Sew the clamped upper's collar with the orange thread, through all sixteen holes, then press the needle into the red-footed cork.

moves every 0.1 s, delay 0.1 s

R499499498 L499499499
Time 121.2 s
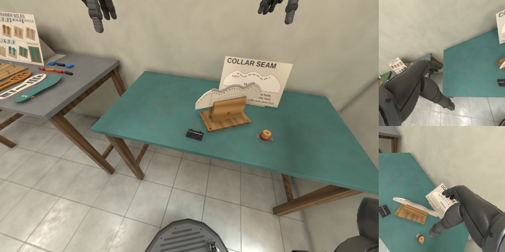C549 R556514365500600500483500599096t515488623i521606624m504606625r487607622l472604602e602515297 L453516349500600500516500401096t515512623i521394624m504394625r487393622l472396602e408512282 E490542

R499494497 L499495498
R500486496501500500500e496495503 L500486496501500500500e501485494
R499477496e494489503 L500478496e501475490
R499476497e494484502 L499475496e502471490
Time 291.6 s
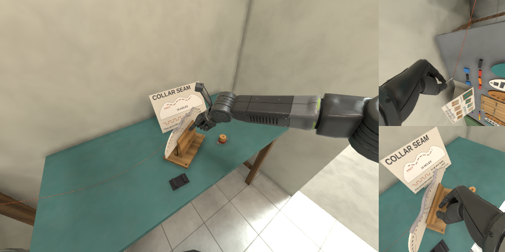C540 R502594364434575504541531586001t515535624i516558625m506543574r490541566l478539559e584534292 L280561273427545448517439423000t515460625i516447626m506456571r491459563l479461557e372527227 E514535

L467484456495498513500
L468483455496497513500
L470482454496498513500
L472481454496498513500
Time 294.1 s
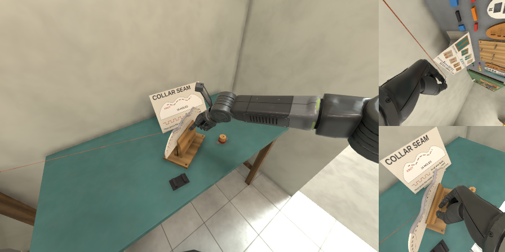C540 R502594365434575504541531586001t515535624i516558625m506543574r490541566l478539559e584534292 L250542225422502438552446433000t515460625i516447626m506456571r491459563l479461557e373532217 E514535

L521499530506497490500
L528500538508496487500
L535501544509496484500
L538502545509496483500
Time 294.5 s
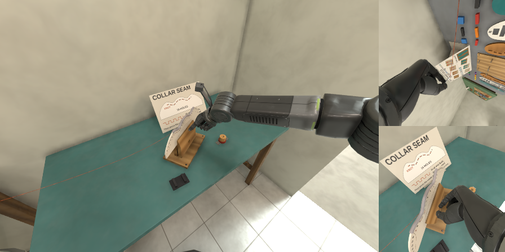C540 R502594365434575504541531586001t515535624i516558625m506543574r490541566l478539559e584534292 L259543237426519435547445431000t515460625i516447626m506456571r491459563l479461557e374528219 E514535

L540503545509496483500
L541503544508496484500
L543503542507496485500
L544503541507496485500e501490514
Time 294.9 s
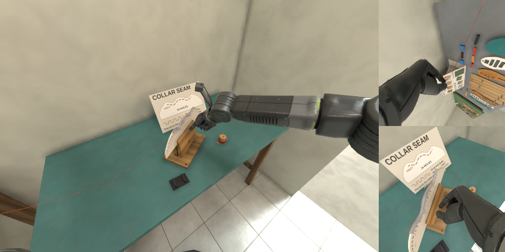C540 R502594365434575504541531586001t515535624i516558625m506543574r490541566l478539559e584534292 L275545254436542435538444426000t515460625i516447626m506456571r491459563l479461557e374523223 E514535

L544504540507496485500
L544505540507496485500
L544506540506497486500
L545507539506497487500
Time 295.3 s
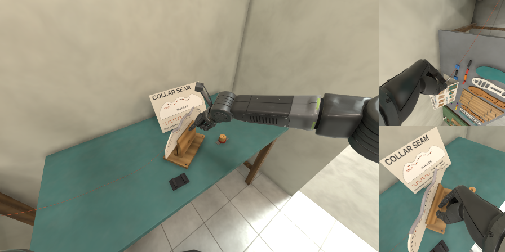C540 R502594365434575504541531586001t515535624i516558625m506543574r490541566l478539559e584534292 L292548270449559437530444423000t515460625i516447626m506456571r491459563l479461557e374520228 E514535

L545508538505496488500
L544508537505496488500
L545510537505496487500
L545511536505496487500e497502515
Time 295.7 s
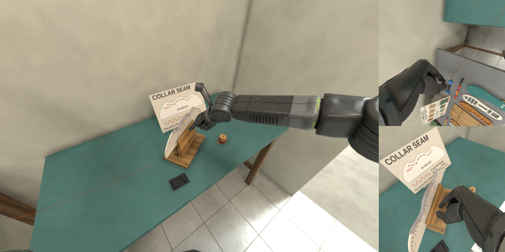C540 R502594365434575504541531586001t515535624i516558625m506543574r490541566l478539559e584534292 L310552286463571440524445420000t515460625i516447626m506456571r491459563l479461557e374520233 E514535

L546512535504496488500
L546513533504496488500
L547515533504496488500
L546515532504495487500
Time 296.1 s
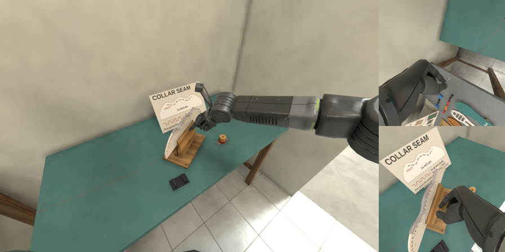C540 R502595365434575504541532586001t515535624i516558625m506543574r490541566l478539559e584534292 L329558300479579443519446418000t515460625i516447626m506456571r490459563l479461557e372521239 E514535

L546516531503494487500
L546516530503494487500
L547517529503494487500
L547518528503494486500
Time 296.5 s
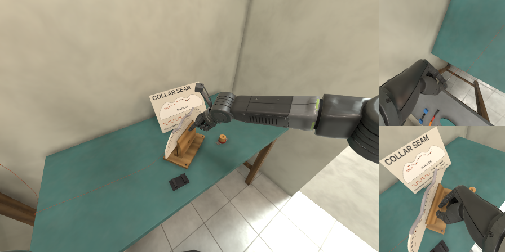C540 R502595365434575504541532586001t515535624i516558625m506543574r490541566l478539559e584534291 L348565313498584445516446417000t515460625i516447626m506456571r490459563l479461557e370526245 E514535

L547519528503494486500
L547519527502493485500
L548519527502493485500
L548519526501493484500
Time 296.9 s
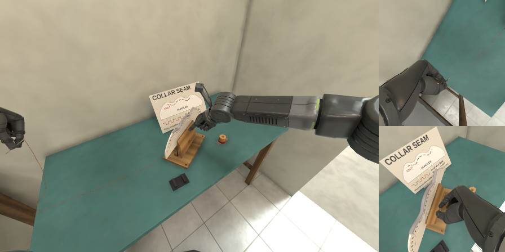C540 R502595365434575504541532586001t515535624i516558625m506543574r490541566l478539559e584534291 L367573324519584448513446417000t515460625i516447626m506456571r490459563l479461557e369533252 E514535

L549519526501493483500
L549518526500492483500
L549518526500492483500
L549517526500492482500
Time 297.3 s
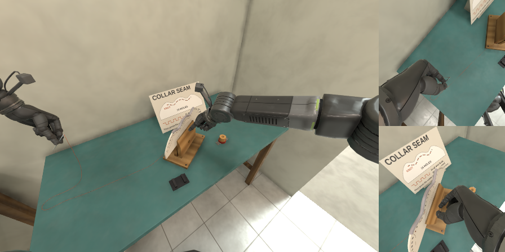C540 R502595365434575504541532586001t515535624i516558625m506543574r490541566l478539559e584534291 L387581335542577452508444418000t515460625i516447626m506456571r490459563l479461557e368542260 E514535

L549516525499492481500
L549514524499492481500
L548512523498492481500
L547511523498493481500
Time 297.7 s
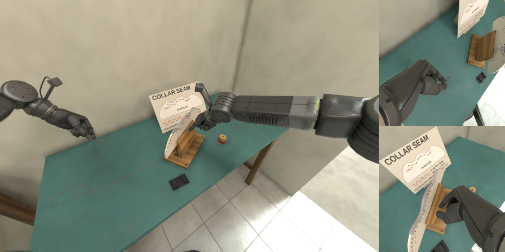C540 R502595365434575504541532586001t515535624i516558625m506543574r490541566l478539559e584534291 L407587346565562456502441419000t515460625i516447626m506456571r490459563l479461557e370551268 E514535

L546510522498493481500
L544509521498493481500
L544507520498493481500
L542506520497493481500
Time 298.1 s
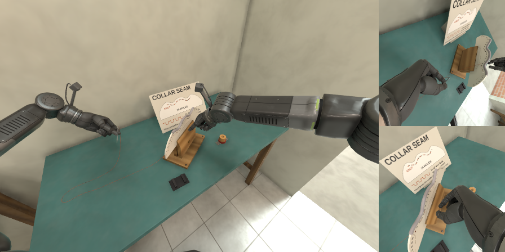C540 R502595365434575504541532586001t515535624i516558625m506543574r490541566l478539559e584534291 L426591355583540462493439421000t515460625i516447626m506456571r490459563l479461557e373561275 E514535

L540505519497493481500
L539504518497494481500
L537504517498494481500
L536504516498493481500
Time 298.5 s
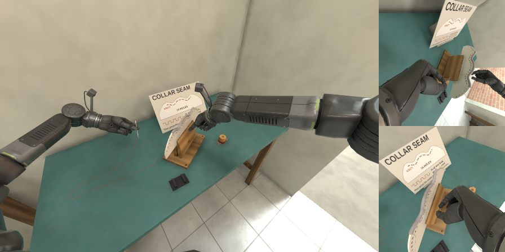C540 R502595364434575504541532586001t515535624i516558625m506543574r490541566l478539559e584534291 L443592364593515468484438423000t515460625i516447626m506456571r490459563l479461557e378572281 E514535

L534503515498493481500
L533503514497493481500
L531503513497493481500
L531503511497492481500
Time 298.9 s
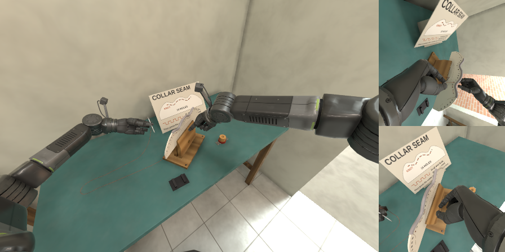C540 R502595364434575504541532586001t515535624i516558625m506543574r490541566l478539559e584534291 L456593370597489477475441423000t515460625i516447626m506456571r490459563l479461557e384583285 E514535

L530502509497492481500
L528502507497493482500e524536499
L526502507497492482500e528539496
L524502506496492482500e532540493
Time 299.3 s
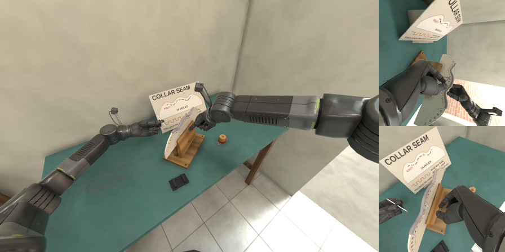C540 R502594364434575504541532586001t515535624i516558625m506543574r490541566l478539559e583534291 L467593375592463487468445423000t515460625i516447626m506456571r490459563l479461557e392595286 E514535

L521500503496493483500e529534492
L517500501496494485500
L513500500497495489500
L509499500498496492500
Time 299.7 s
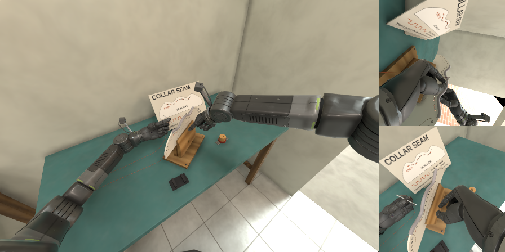C540 R502594364434575504541532586001t515535624i516558625m506543574r490541566l478539559e583534291 L474593377582443498463449422000t515460625i516447626m506456571r490459563l479461557e403609283 E514535

L505499500499497495500e512510496
Le507506498
hold
hold
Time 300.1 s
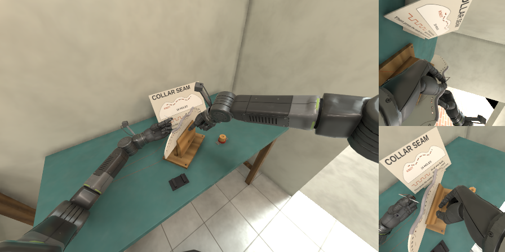C540 R502594364434575504541532586001t515535624i516558625m506543574r490541566l478539559e583534291 L475594378579439502463450422000t515460625i516447626m506456571r490459563l479461557e408613281 E514535

hold
hold
L501498498
L501498497
L501498496
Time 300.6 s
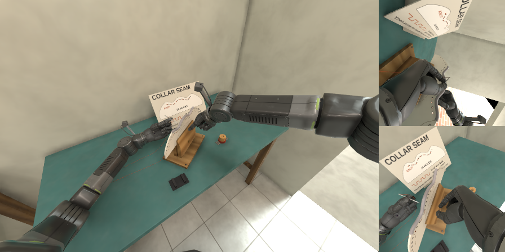C540 R502594364434575504541532586001t515535624i516558625m506543574r490541566l478539559e583534291 L475593377579439501463450422000t515460625i516447626m506456571r490459563l479461557e407613281 E514535

hold
hold
hold
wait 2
L504500497499502498500
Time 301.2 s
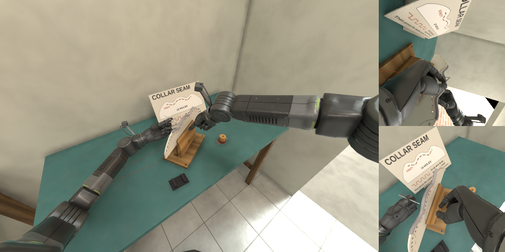C540 R502594364434575504541532586001t515535624i516558625m506543574r490541566l478539559e583534291 L475593377579439502463450422000t515460625i516447626m506456571r490459563l479461557e407613281 E514535

L507500497498503497500
L508500497498503496500
L507499497499502497500
L506500497
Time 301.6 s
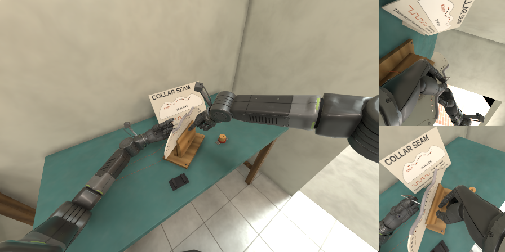C540 R502594364434575504541532586001t515535624i516558625m506543574r490541566l478539559e583534291 L477594376576435500458450424000t515460625i516447626m506456571r490459563l479461557e409614281 E514535

L504500497
L505500496
L505500496
L503501496502502503500
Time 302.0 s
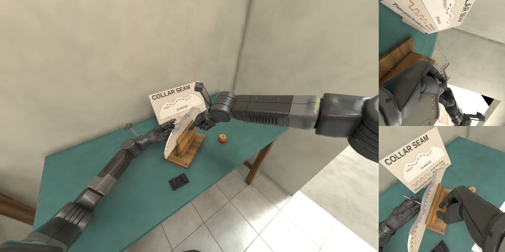C540 R502594364434575504541532586001t515535624i516558625m506543574r490541566l478539559e583534291 L479594375576435500457450425000t515460625i516447626m506456571r490459563l479461557e410615281 E514535

L500501497504505507500
L498501498506506510500
L498501499506507510500
L500500498506507510500
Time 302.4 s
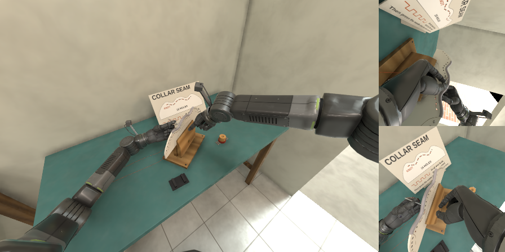C540 R502594364434575504541532586001t515535624i516558625m506543574r490541566l478539559e583534291 L479595374581442492457450424000t515460625i516447626m506456571r490459563l479461557e408613283 E514535

L501499498506507511500
L502499498506506511500
L502499498505506510500
L502498498504505508500
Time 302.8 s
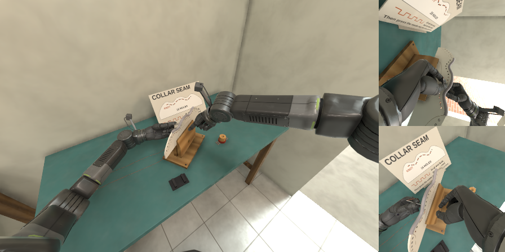C540 R502594364434575504541532586001t515535624i516558625m506543574r490541566l478539559e583534291 L480596373587456480458450424000t515460625i516447626m506456571r490459563l479461557e406608287 E514535

L501498499503504506500
hold
L501498499501501501500
hold
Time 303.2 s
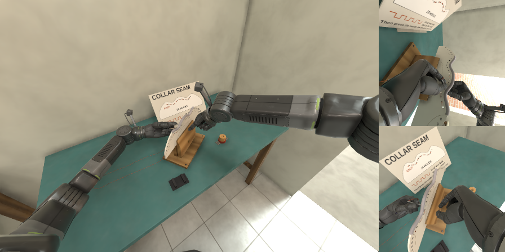C540 R502594364434575504541532586001t515535624i516558625m506543574r490541566l478539559e583534291 L480596373589462475457450425000t515460625i516447626m506456571r490459563l479461557e405605290 E514535

hold
hold
hold
hold
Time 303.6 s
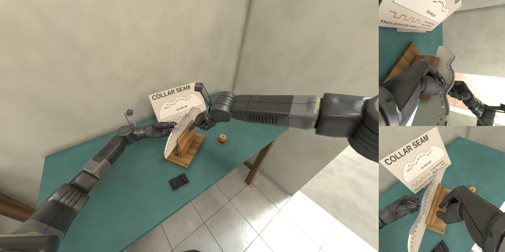C540 R502594364434575504541532586001t515535624i516558625m506543574r490541566l478539559e583534291 L480596373589462475457450425000t515460625i516447626m506456571r490459563l479461557e406605290 E514535

hold
R495499502499499497500 L504499497
R490499505498498494500 L507498495
R485498506497497492500 L509498494
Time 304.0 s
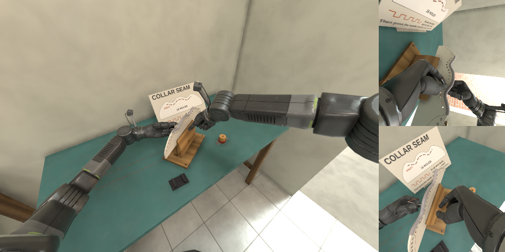C540 R501594365435576503541531586001t515535624i516558625m506543574r490541566l478539559e582534291 L481596373589462475457450425000t515460625i516447626m506456571r490459563l479461557e405605290 E514535

R485498505497498492500 L509498495
R487498504497498493500 L508499496
R490498503498498494500 L507499496
R494498502498498496500 L506498496
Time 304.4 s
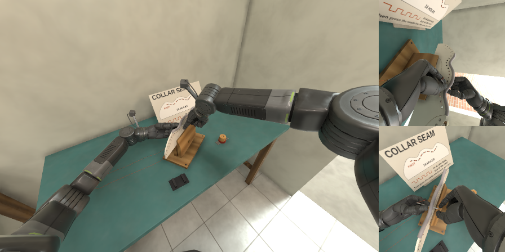C540 R495595367444583497541531586001t515535624i516558625m506543574r490541566l478539559e572534294 L484596371589462475457450425000t515460625i516447626m506456571r490459563l479461557e406606290 E514535

R496498501499499497500 L504498497
hold
hold
R501499499
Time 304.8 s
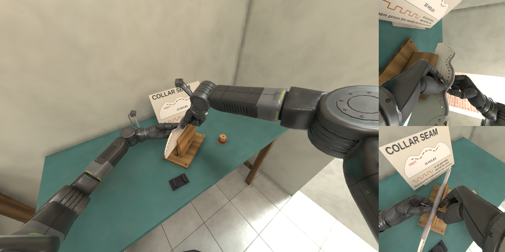C540 R494594368447585495541531586001t515535624i516558625m506543574r490541566l478539559e568534295 L485596371589462475457450425000t515460625i516447626m506456571r490459563l479461557e406606289 E514535

L502498498
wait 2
R501498498
R501498497
hold
R501498498
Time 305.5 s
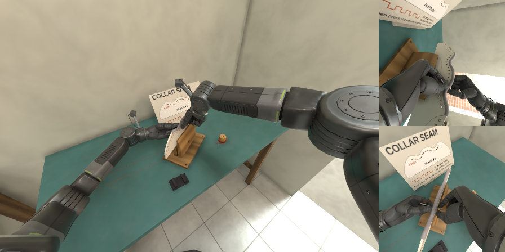C540 R494594368447585496541531586001t515535624i516558625m506543574r490541566l478539559e568534295 L485596371589462475457450425000t515460625i516447626m506456571r490459563l479461557e406606289 E514535

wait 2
R501498499e501507501
R501497499t500502500i500498500e501507501
Rt500504500i500496500e500506501
Rt500504500i500495500
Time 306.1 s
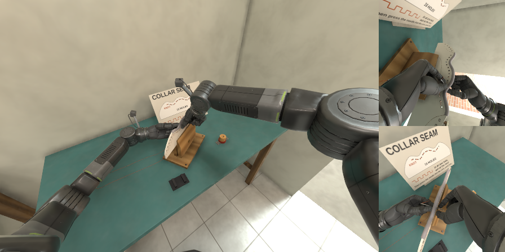C540 R494594368447585496541531586000t515535624i516558625m506543574r490541566l478539559e569535295 L485596371589462475457450425000t515460625i516447626m506456571r490459563l479461557e406606289 E514535

Rt500504500i501495500
Rt500504500i501495500 Li501505499m500500499r499500499
Rt500502500i500498500 Lt500498499i500503499m499500500r499500500
Rt500502499i500496499m500500498r500500499l501500499 Lt500502500i500498500m500500502r500500502l500500502
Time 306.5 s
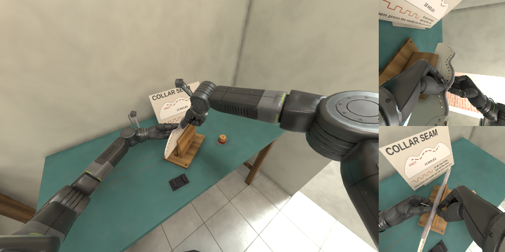C540 R494594368447585496541531586000t515539625i516554626m506543574r490541566l478539559e569536295 L485597371589462475457450425000t515460625i516447626m507456571r490459563l479461557e407606289 E514535

Rm500500497r500500498l501500498 Lt500505500i499495500m500500504r500500502
Rr500500497 Li499494500r500500502
Ri501498499m500500498 Lt500505500i499492499l500500501
Lt500505500i499492498r500501501
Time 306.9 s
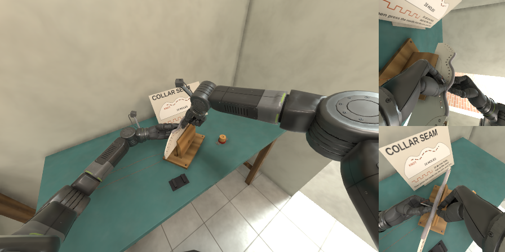C540 R494594368447585496541531586000t515539624i516553626m506543572r490541564l479539558e569536295 L485597371589462475457450425000t515461624i516446626m506456574r490459565l478461559e407606289 E514535

Lt500505500i499491497
R501499498 Li500497500
R504499496502500498500 L498499499i500501501
R507499494503500495500 L494500500t499504501i500504501
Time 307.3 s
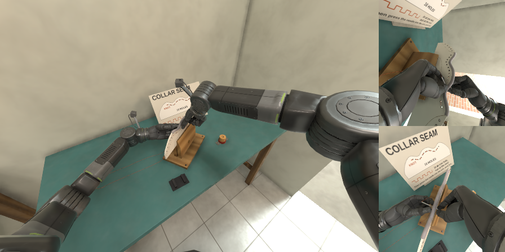C540 R494594368447585496541531586000t515538625i517551626m506544571r490541563l479539557e569536295 L485597371589462475457450425002t515464623i516438624m506456575r490460566l478461559e406606289 E514535

R510499492506499491500 L491502501i500499500
R510500492507499489500 L490504501t500497500i500500499m500500498r500500499l501500499
R510502493508499487500 L490505500t500498500i500501500m500501500r500500501l501500500
R508502493508499488500t501504499i499501500m500500499r500500499l500501499 L492505500i500502500m500500499r500500499
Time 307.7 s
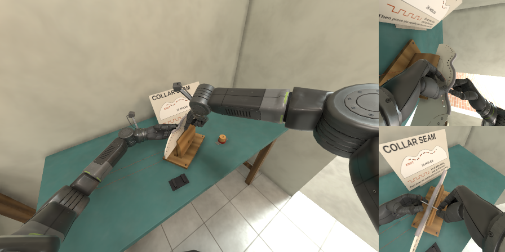C540 R497595366456590501543520588000t515537625i517551625m506544571r490541563l479539557e569532295 L482598372589462474457450425004t515467624i516440625m506456574r490460566l478461559e406606289 E514535

R507502494506499490500e497498500 L494503499t500499500m500500499l500500499
R505501495504499493500t501503499i500501500e499503501 L497501499i500502500m500500497r500500498l500500498
Rt500501499m500500501l500499501e500504501 L499500499t500498500r500499498
Rt499500500r500500501 Lt500499500i500499500m500500502r500500501l500500502
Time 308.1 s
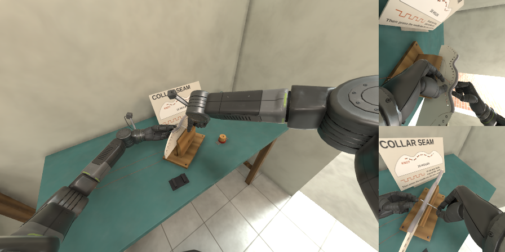C540 R500596364469595509544506590000t515537625i517551625m506544570r490541562l479540556e569530294 L479599372589462475457450425001t515465624i516442625m506456572r490460565l479461558e406606289 E514535

Rt500499500i500502501 Lt500501500i500499500m500500502r500500502l500500502
Rt500499500i500503501 Lt500501500m500500502
Rt500498499i499505501 Li500501500m500500501
Rt500495500i499508501
